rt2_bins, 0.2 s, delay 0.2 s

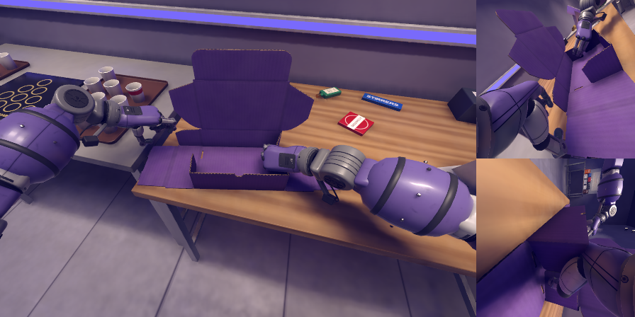R 575 -101 25, 79 -1 -61, 0 100 -1, 0, tips 16 37 122, 20 50 125, 5 47 125, -12 45 120. L 626 229 49, 23 -16 -96, -40 88 -24, 30, tips 16 -16 107, 16 -78 108, 6 -44 74, -10 -40 66. Base. Head 0 49. Camera 178 1 475, 65 0 -76, 0 -100 0

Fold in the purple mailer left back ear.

0 128 128 128 128 128 128 255 128 128 128 128 128 128 128 128 128 128 128 128 117 116 122 120 125 128 175 128 128 128 128 128 128 128 128 128 128 128 128 128 128 128 128 128
